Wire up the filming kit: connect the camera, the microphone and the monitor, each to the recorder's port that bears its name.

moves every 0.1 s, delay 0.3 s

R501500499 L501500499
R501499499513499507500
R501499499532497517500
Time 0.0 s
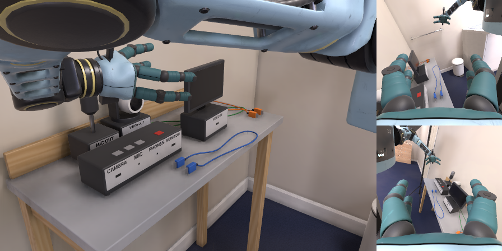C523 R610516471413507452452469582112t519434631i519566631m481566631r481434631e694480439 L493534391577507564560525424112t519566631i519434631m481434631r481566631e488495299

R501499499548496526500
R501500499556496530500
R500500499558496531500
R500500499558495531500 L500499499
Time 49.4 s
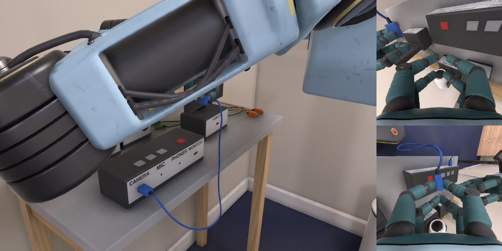C523 R507559434463571440457430444005t519489629i519511630m481506630r481496630e605522485 L485559420513573567437559449018t518521630i519487628m481486628r481517629e476525307

R443507511498497498500
R454511505
R472510501500500500500 L501499500
hold
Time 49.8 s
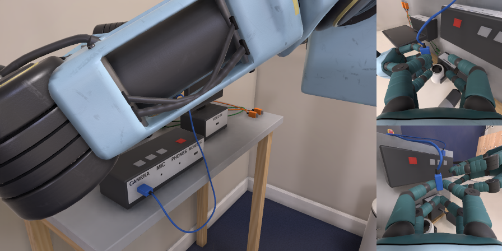C523 R485559435472570434457430444005t519489629i519511630m481506630r481496630e580523479 L484556420513567573457571444029t518523631i519478631m481478631r481522631e478525303

hold
hold
hold
hold
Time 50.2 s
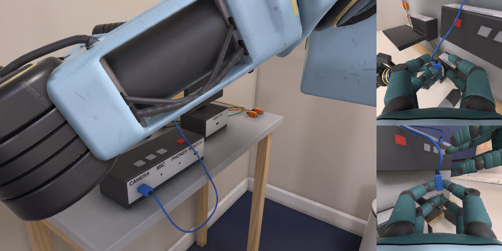C523 R475561436474569433457429444005t519489629i519511630m481506630r481496630e566522471 L483556420514566574457571444031t518524631i519477631m481477631r481523631e478525303

hold
R501500501
L502500501
hold
hold
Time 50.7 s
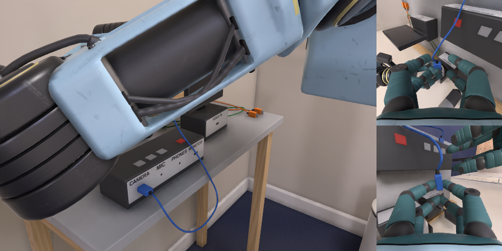C523 R475562436473570433457429444005t519489629i519511630m481506630r481496630e567522471 L483556420514566574457571444031t518524631i519477631m481477631r481523631e478525303

hold
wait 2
L504504507501493500500
L507507515501486500500
L508509519502485500500
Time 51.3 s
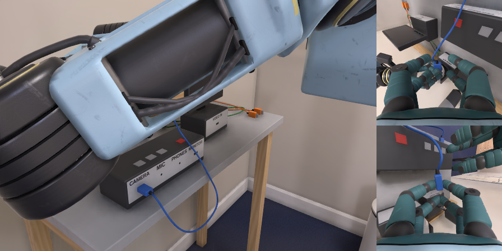C523 R475562436473570433457429444005t519489629i519511630m481506630r481496630e567522471 L484557420514566573457571444031t518524631i519477631m481477631r481523631e478525303

L507509519502488501500
L504510516501493501500
L503510513
L502507508
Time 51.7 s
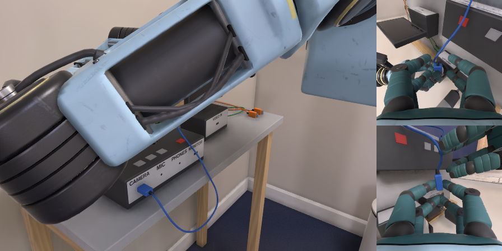C523 R475562436473570433457429444005t519489629i519511630m481506630r481496630e567522471 L485559424505566575464571440031t518524631i519477631m481477631r481523631e479529307

hold
hold
Lt500495500i500504500m500506500r500496500
hold
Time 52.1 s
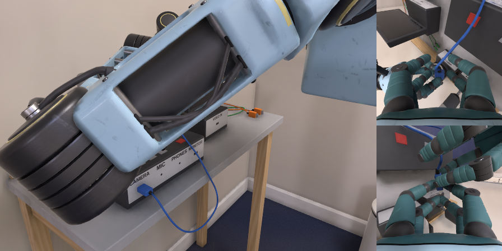C523 R475562436473570433457429444005t519489629i519511630m481506630r481496630e567522471 L485562430500565576467572438031t518524631i519477631m481477631r481523631e480533312

Lt500495500i500504500r500496500
Ri499462469 Lt500495500i500504500m500506500r500496500
Lt500495500i500504500m500506500r500496500
Lt500495500i500504500m500506500r500496500
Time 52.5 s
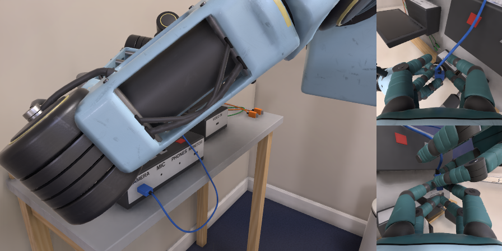C523 R475562436473570433457429444005t519489629i519511630m481506630r481496630e567522471 L486562430500565576467572438024t518520631i519480631m481481631r481520631e480534312

Lt500495500i500504500m500500499r500501500
Lt500495500i500504500m500500499
Lt500495500i500504501
Lt500495500i500504501
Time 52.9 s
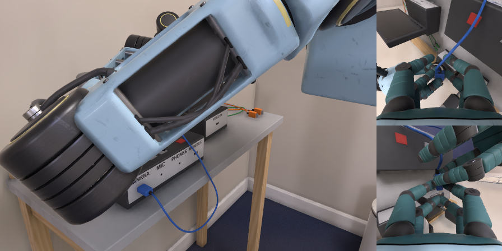C523 R475562436473570433457429444005t519489629i519511630m481506630r481496630e567522471 L485562430500565576467572438014t518514631i519484631m481484632r481518631e480534312

Lt500495500i500504500
Lt500495500i500506500
Lt500497500i500506500
Li500505500
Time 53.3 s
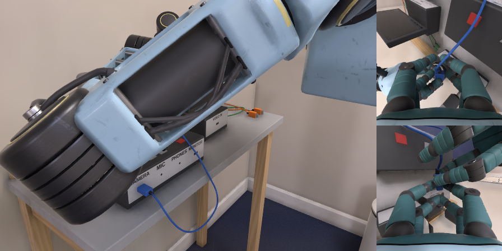C523 R475562436473570433457429444005t519489629i519511630m481506630r481496630e567522471 L485562430500565576467572438003t518508631i519488631m481483631r481519631e480534312

Lt500493497i500510495m500511496r500489497
Lt500484490i500523485m500525488r500475489
Lt500475483i500535473m500537477r500463478
Lt500474481i500537470m500540473r500461474
Lm500539473
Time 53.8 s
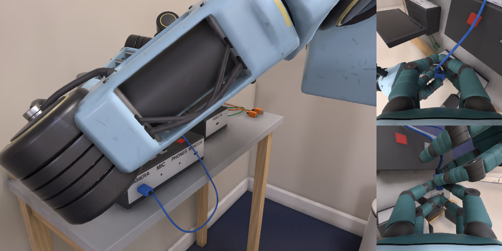C523 R475562436473570433457429444005t519489629i519511630m481506630r481496630e567522471 L485562430500565576467572438000t518505631i519493631m481485631r481518631e480534312

Lt500476483
Rt500517492i499469479m500471480r500530479 Lt500476483
Rt500506498i500488495m500489495r500511495
Rt500499500i500501500m500501500r500499500
Rt500497500i500503500m500503500r500497500
Rt500495500i500505500m500505500r500495500
Rt500491501i500508500m500511500r500487500
Rt500493501i500508500
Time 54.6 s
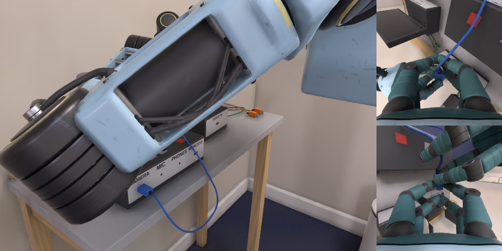C523 R475562436473570433457429444009t519488630i519513630m481507631r481494631e567522471 L485562430500565576467572438000t518502630i519493631m481486631r481516630e480534312

Rt500497501i500504501m500508500r500490500
R502498501
R505489509m500502500
R508480518501500501500i500499500
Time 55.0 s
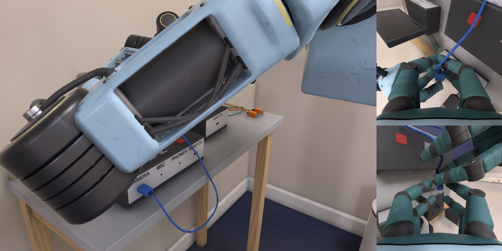C523 R475562436473570433457429444024t519480631i519520630m481517631r481484631e567522471 L485562430500565576467572438000t518502630i519493631m481486631r481516630e480534312

R506476524504498504500
R501479525508497509500t500505500i500495500m500495500r500505500 L501499501499500501500
R492485524515494516500i500495500 L497499510490501507500
R484491523521492522500t500505500i500495500r500505500 L494498519481503514500
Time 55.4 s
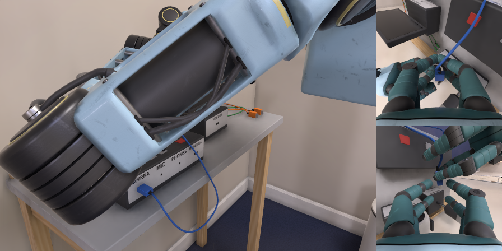C523 R476558440472570434458430443024t519480631i519520631m481519631r481480631e568521473 L485562430500565576467572438000t518502630i519493631m481486631r481516630e480534312

R478495522525489525500t500505500i500495500m500495500r500505500e500492503 L492498527474505519500
R476497522528488526500t500505500i500495500m500495500r500505500e499492503 L492500529471506520500
R475497521530488526500t500504500i500495500r500505500 L493508526472506518500
R475497520532489525500t500503498i500495498m500495498r500505498 L495519522475505515500
